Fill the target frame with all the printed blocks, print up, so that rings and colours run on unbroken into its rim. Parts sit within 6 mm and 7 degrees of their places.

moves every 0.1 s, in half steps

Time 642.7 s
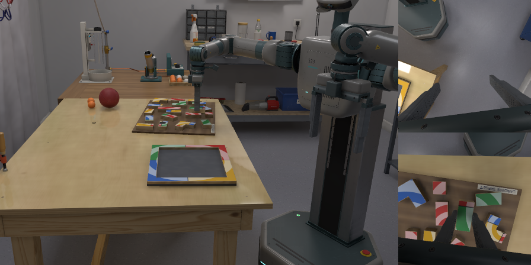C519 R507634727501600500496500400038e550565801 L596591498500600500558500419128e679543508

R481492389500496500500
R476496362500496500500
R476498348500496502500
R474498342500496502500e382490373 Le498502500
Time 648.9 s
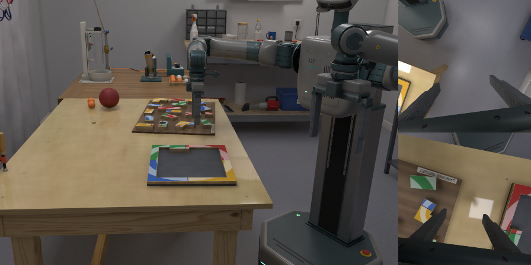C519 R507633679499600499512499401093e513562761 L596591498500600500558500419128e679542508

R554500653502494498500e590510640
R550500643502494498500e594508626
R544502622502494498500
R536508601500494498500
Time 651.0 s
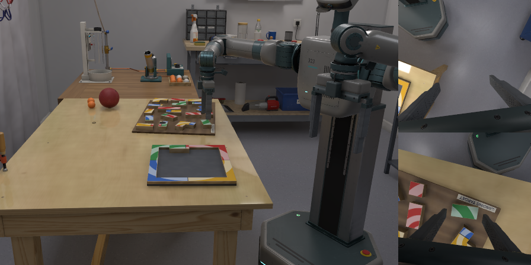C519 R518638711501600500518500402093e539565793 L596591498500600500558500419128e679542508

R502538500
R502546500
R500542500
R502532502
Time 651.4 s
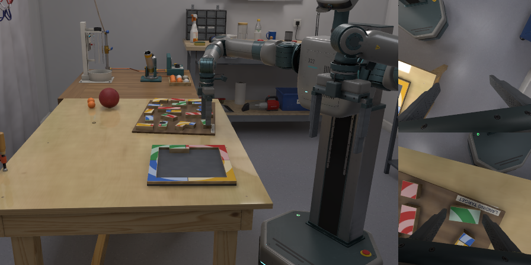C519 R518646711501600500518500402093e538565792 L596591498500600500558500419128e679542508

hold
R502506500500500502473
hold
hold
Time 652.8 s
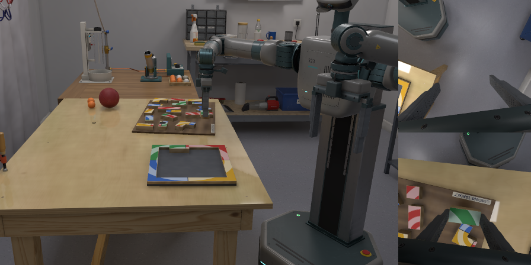C519 R515634706500600500499500400078e535564789 L597591498500600500558500419128e679542508

R452496396500604500500e411492401
R445498385500612502500e410490389
R444498379500616502500e415492383
R444498379500618502500e423494382
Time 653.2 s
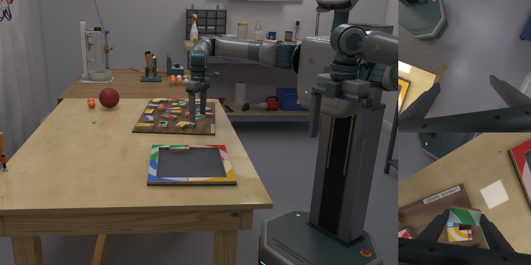C519 R506634688501600501440501420078e519563771 L596591498500600500558500419128e679543508

R444496379500618502500e432496381
R444498379500618504500e440498380
R444498379500618504500e446498375
R444498379500618504500e454500378
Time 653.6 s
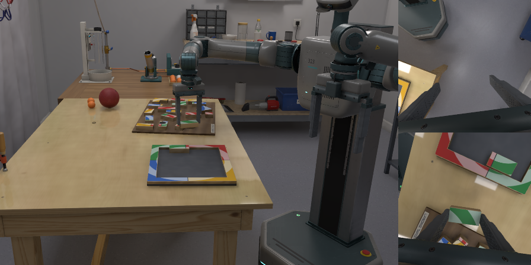C519 R498634670501600501405501469078e509562751 L596591498500600500558500419128e679543508

R442498378498618502500e461498372
R442498380498618502500
R442498380500618502500
R445498383500618504500
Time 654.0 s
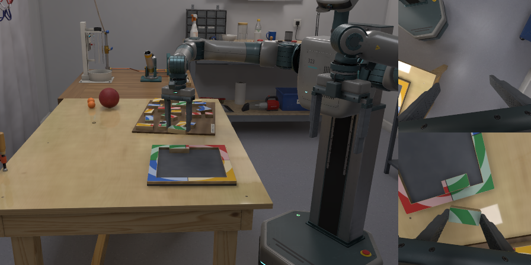C519 R487634646502600500411501545078e503562729 L596591498500600500558500419128e679542508

R448498391500616504500
R453500402500614504500
R461506419500604502500
R467512436500592502500
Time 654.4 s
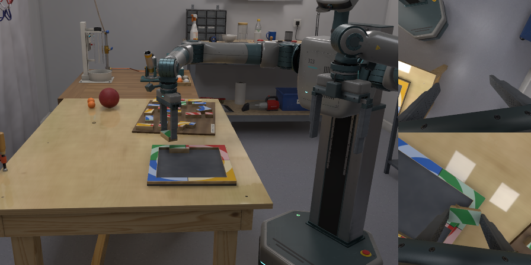C519 R479634630501600501451500587078e501562710 L596591498500600500558500419128e679542508

R477524457500572502500e501512442
R483532472498552502500e501510460
R491530487498530502500e501512474
R497520494e501514488
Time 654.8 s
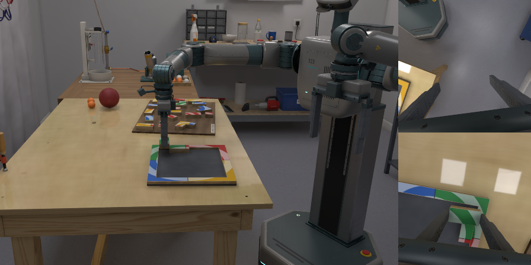C519 R475639622501600500492500600078e501564703 L596591498500600500558500419128e679542508

R500510500500506502500
hold
hold
hold
hold
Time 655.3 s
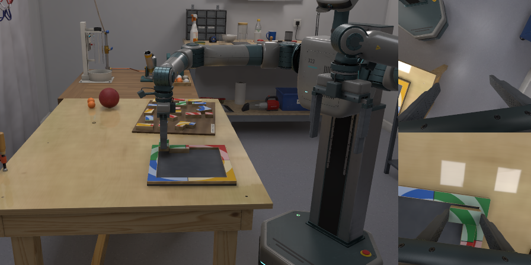C519 R475641621500600500495500600078e501565702 L597591498500600500558500419128e679542508

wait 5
R500498502
R500502502
R500506502
R500510502
R502512502
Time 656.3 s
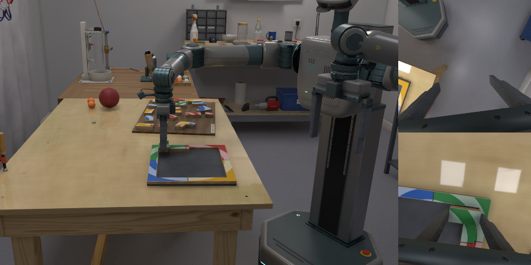C519 R475642621500600500495500600078e501566702 L596591498500600500558500419128e679542508

R502512502
R502512502
R502512502
R502512502
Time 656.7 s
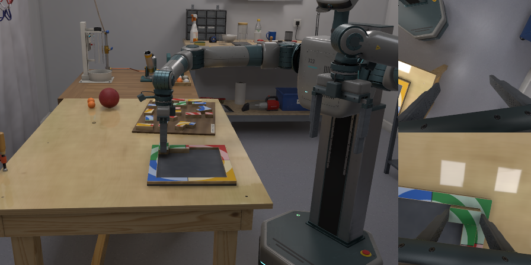C519 R475644621500600500495500600078e501567702 L596591498500600500558500419128e679542508

R502514502
R500512502
R500510502
hold
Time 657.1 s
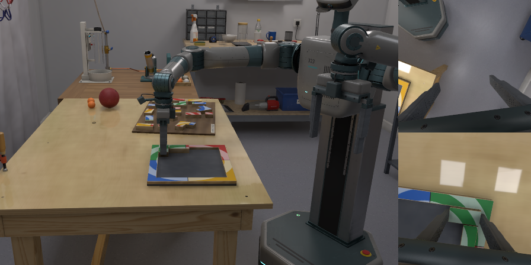C519 R475647621500600500495500600078e501568702 L596591498500600500558500419128e679542508

hold
hold
R502498502500498500510
R502498502500500500506
hold
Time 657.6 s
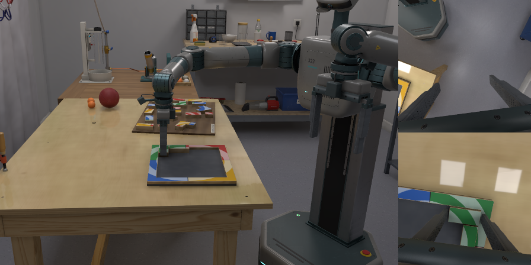C519 R475647621500600500494500600084e501568702 L597591498500600500558500419128e679542508

hold
R500496500
R500486502
R500470502
R501440506
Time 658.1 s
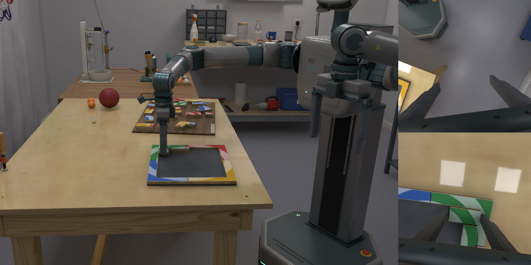C519 R475645621500600500495500600084e501567702 L596591498500600500558500419128e679542508

R498420514500504500469
R493426539500516500500
R484450567500530500500
R475478606500544500500
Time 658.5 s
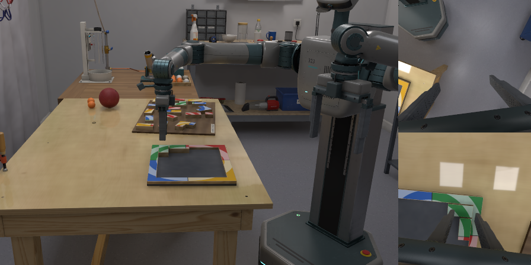C519 R474634626500600500502500600053e501562707 L597591498500600500558500419128e679542508

R468490635500554498500
R463496657500560498500e511498628
R462498667500564498500e517498629
R460500668500564500500e525498630
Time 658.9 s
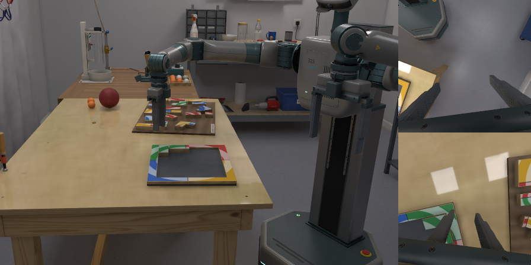C519 R467633650500600500535500594053e502561728 L596591498500600500558500419128e679542508

R460500668500564500500
R460498666500564500500
R462498667500564500500
R462498667502566500500
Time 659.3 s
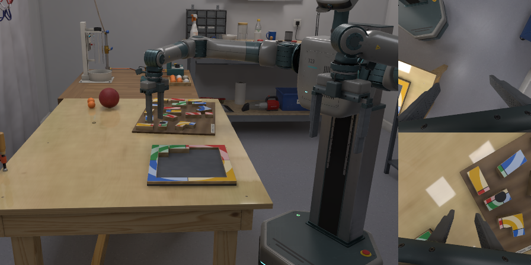C519 R460633679500600499567500574053e508562750 L596591498500600500558500419128e679542508

R460498666502566500500
R463498659502564500500
R466500647502562500500
R471502625502560500500
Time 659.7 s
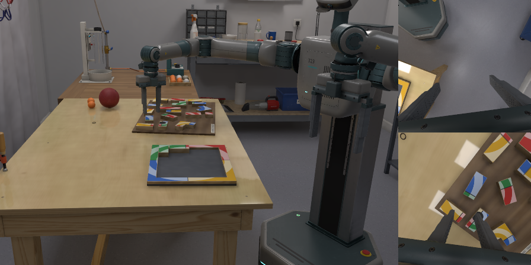C519 R454633706500600500590500543053e515563765 L596591498500600500558500419128e679542508

R475506606502556500500
R483516579500544500500
R489524555500534500500e509502513 Le494502499
R494522534500520500500
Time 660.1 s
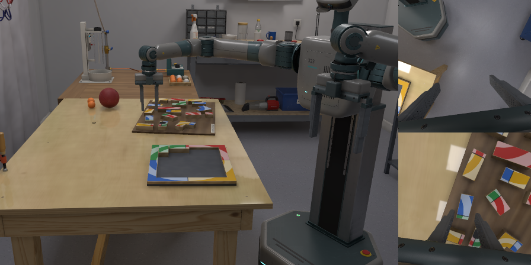C519 R450636721501600499599499516053e519564771 L596591498500600500558500419128e679542508

R498516518502512500500
hold
R502502502
hold
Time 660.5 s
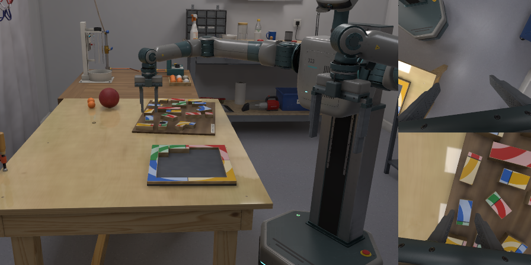C519 R449638724501600500599499511053e519564771 L596591498500600500558500419128e679543508

hold
R502498500
hold
R502498498
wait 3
R504508498
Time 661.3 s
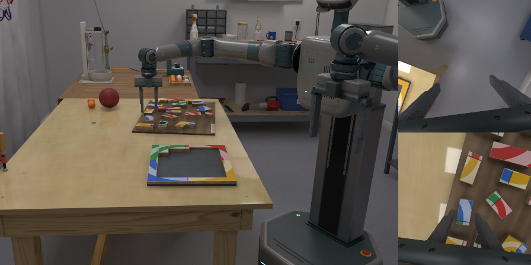C519 R449638723501600500599499511053e519564771 L596591498500600500558500419128e679543508

R504520496
R503534494
R502542496
R502538498
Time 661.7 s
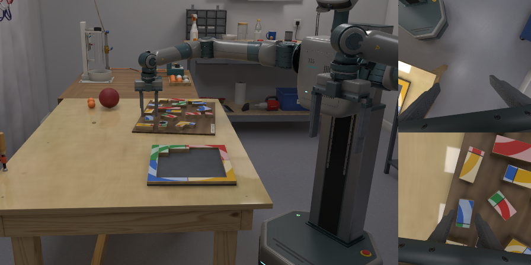C519 R449643722501600500599499511053e519565770 L596591498500600500558500419128e679543508

R502528500
R502514500
R502504500500500502473
hold
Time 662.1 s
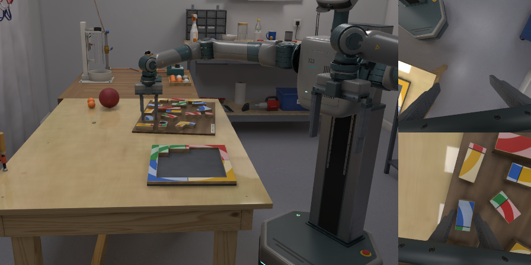C519 R449647722500600500599499511038e519566770 L596591498500600500558500419128e679543508

hold
hold
R502496500
R502484500
R502468500
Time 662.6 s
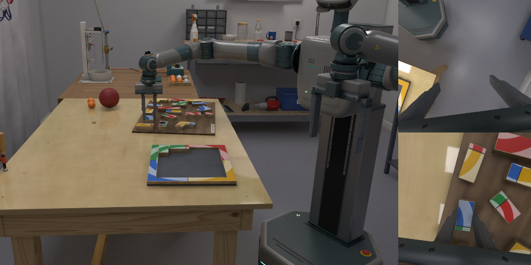C519 R449646722500600500599500511038e519566770 L596591498500600500558500419128e679543508

R502442498500498500500
R502426496500496500500
R506434481500484500500
R511456459500470498500
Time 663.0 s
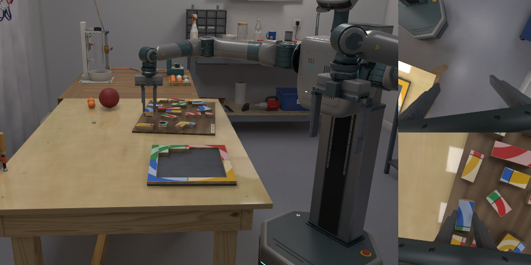C519 R450636721500600500599500516038e519564771 L596591498500600500558500419128e679543508

R519480422500446498500
R523492390500428500500e468492446 Le494502499
R530496365500412500500e460494431
R534496349498404500500e457490418
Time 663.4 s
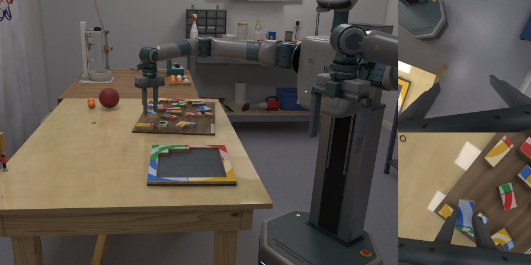C519 R453634702500600501583499555038e515562764 L596591498500600500558500419128e679543508

R535498341498400500500
R535498339498400500500
R535496339498400500500
R537498339498400500500
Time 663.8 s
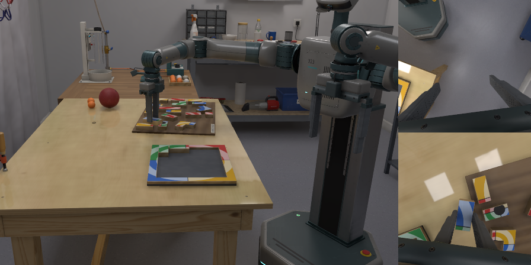C519 R459634675501600500538499592038e507562748 L596591498500600500558500419128e679543508

R535498341498400500500
R535498341498400500500
R535496341498400500500
R537496339498398500500
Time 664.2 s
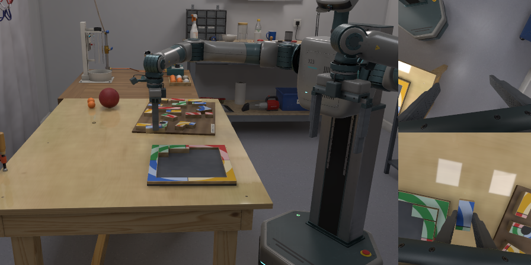C519 R464634651501600500487500599038e502562727 L596591498500600500558500419128e679543508

R535498341498398502500e489498354
R535498341498400502500
R535498343498400502500
R534496347498400502500
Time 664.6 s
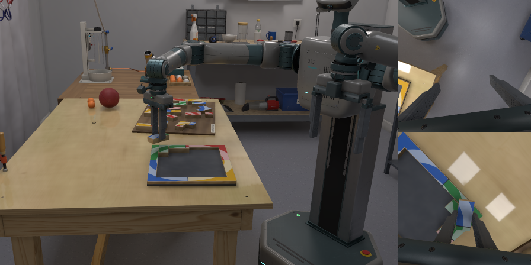C519 R470634624501600500434501575038e501562703 L596591498500600500558500419128e679543508

R531498357498400502500
R527500370498402502500
R525510392498410502500
R520520414500422502500
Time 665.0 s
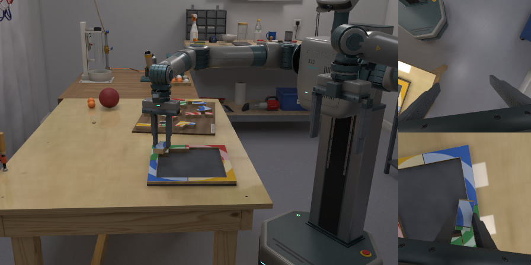C519 R475635598501600500402501520038e506563680 L597591498500600500558500419128e679543508

R513532441500440502500
R509540461500456500500
R506536481498474500500
R503524492
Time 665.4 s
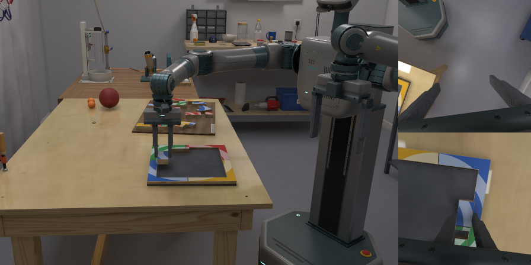C519 R477642591501600500400501495038e509567670 L597591498500600500558500419128e679543508

hold
hold
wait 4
R502498504
hold
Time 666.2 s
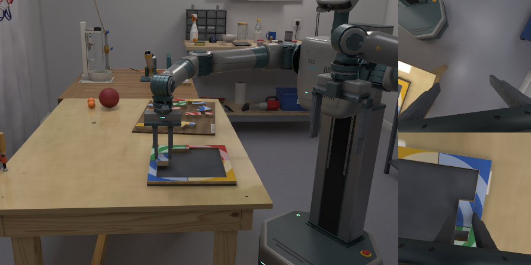C519 R477643591500600500400500495038e509568670 L597591498500600500558500419128e679543508

hold
hold
R500498504500498500500
R500500504
R500502504
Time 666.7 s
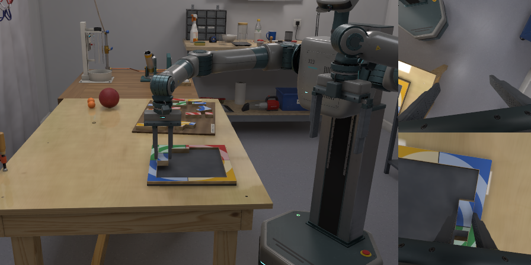C519 R477643591500600500400500494038e509568671 L597591498500600500558500419128e679543508

R502504504
R502508504
R502510504
R502510502
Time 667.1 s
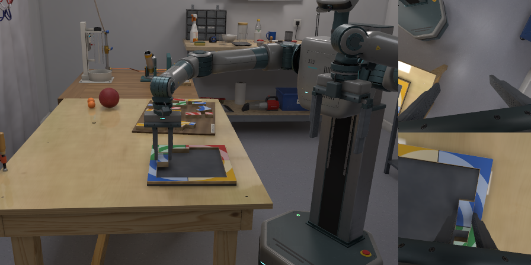C519 R477644592501600500400501494038e509569671 L597591498500600500558500419128e679543508

R500510502
R500508502
R500510502
R502508502
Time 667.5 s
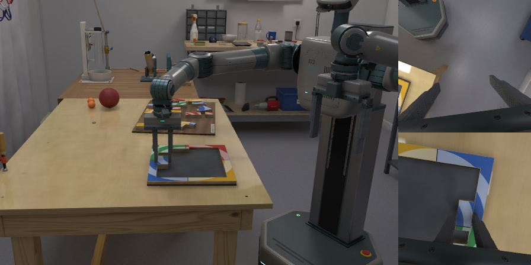C519 R476646592501600500400501494038e509570670 L597591498500600500558500419128e679543508

R502506502
R502502504
hold
hold
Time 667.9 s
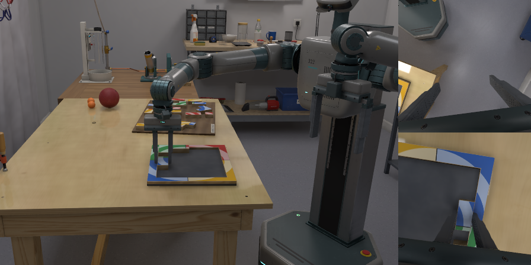C519 R477647591500600500400500494038e509570671 L597591498500600500558500419128e679543508

R502500504500500500510
R502500504502500500506
hold
hold
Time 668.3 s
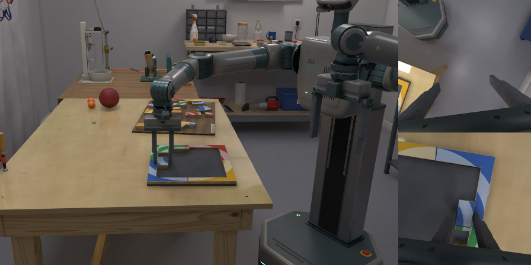C519 R477647592500600500400500494044e509570670 L596591498500600500558500419128e679543508

R502496502
R502484502
R500468504
R501440506
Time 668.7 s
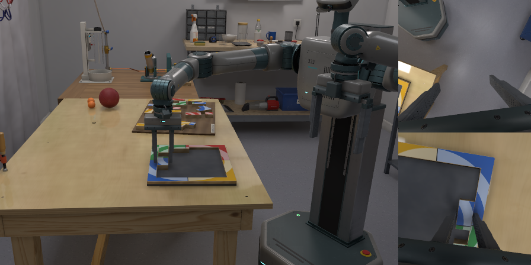C519 R477645592500600501400500494044e509569670 L596591498500600500558500419128e679543508

R502420514498500500540
R507426539498500500540
R512448570500502500540
R517474609500502500517
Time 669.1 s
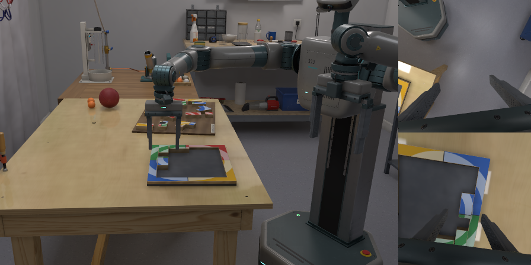C519 R477634597500600500400500494085e506563678 L597591498500600500558500419128e679543508

R522488638500502498500
R527496660500502498500
R530498671
R530500675500502498500e496494673
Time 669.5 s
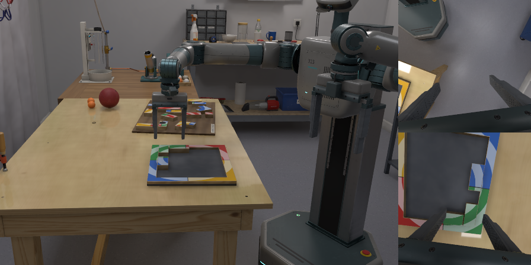C519 R481633617499600500400499495094e501562705 L596591498500600500558500419128e679543508

R529500677 Le494492501
R529500677
R532498675502504496500
R530498675
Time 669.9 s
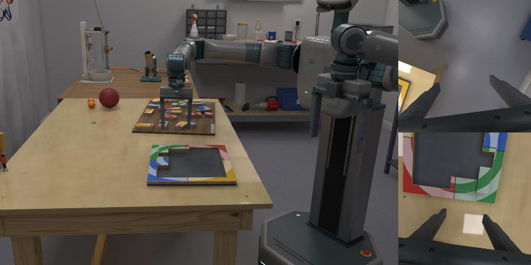C519 R486633650499600499400499496094e504561734 L596591498500600500558500419128e679542508

R530500675
R530500675500502498500
R532500675
R532498675500502498500
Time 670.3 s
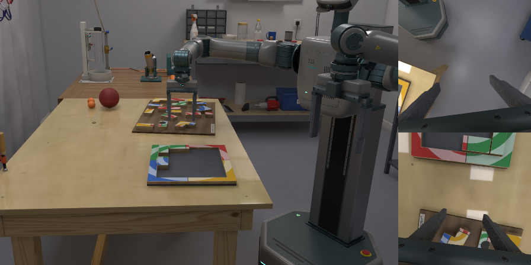C519 R491633680500600499400500498094e514562762 L596591498500600500558500419128e679542508

R530498675502502498500
R530500675502504498500
R530500673
R530500673
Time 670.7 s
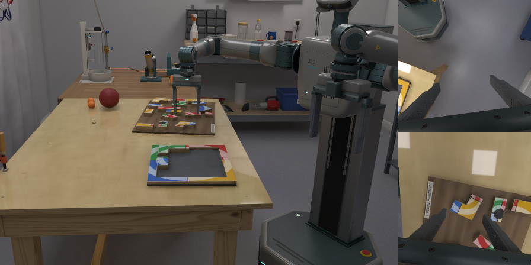C519 R495633709500600499400500500094e532564787 L596591498500600500558500419128e679542508

R530498673502502500500
R530498673
R532498673502504500500e631512582 Le496502500
R532498671e629514570
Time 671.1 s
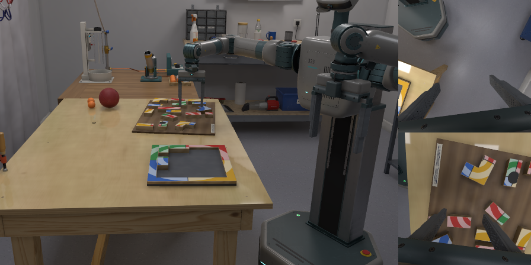C519 R500633739500600500400500501094e555565804 L596591498500600500558500419128e679542508

R530498671e626514559
R530500671500502498500e621512549
R530498669e608510537
R529498661502504500500
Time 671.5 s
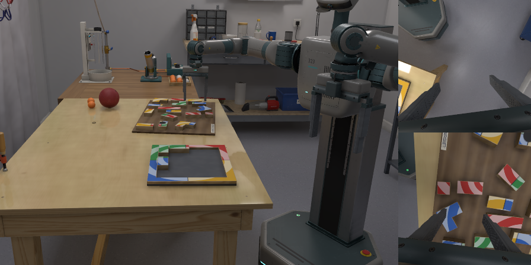C519 R504633764500600499400500502094e576567814 L596591498500600500558500419128e679542508

R527500648
R523502630
R519506609502502500500e551502510
R517516581e536504506
